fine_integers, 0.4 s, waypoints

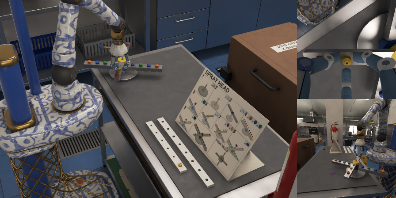R 378 161 125, -2 2 -100, 88 47 -1, 26, tips 0 -21 146, 18 10 146, -19 11 147. Base. Camera -191 -1420 1206, 34 72 -61, 91 -43 0
37812,16063,12455,-16037,-26739,-124,2638,0,-2107,14648,1819,1036,14633,-1877,1064,14690,0,0,0

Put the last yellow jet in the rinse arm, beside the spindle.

37781,16015,16237,-16039,-26742,-136,2699,0,-2107,14648,1883,1033,14632,-1830,1052,14689,0,0,0
